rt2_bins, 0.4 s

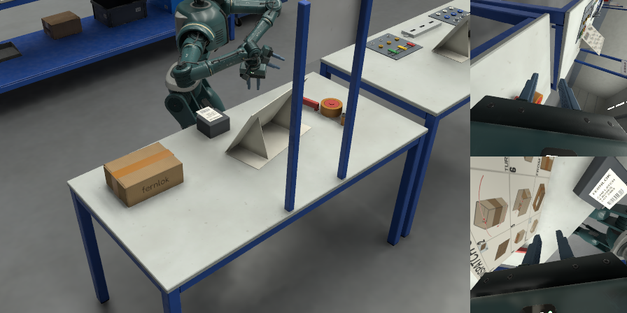R 339 -357 253, 1 26 -97, -100 1 -1, 30. L 420 84 150, 85 27 -44, 42 14 90, 41. Base. Camera 597 -2468 1468, -13 79 -60, 99 16 -1

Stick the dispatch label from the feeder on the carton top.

0 128 128 128 128 128 128 186 128 128 128 128 128 128 161 116 125 121
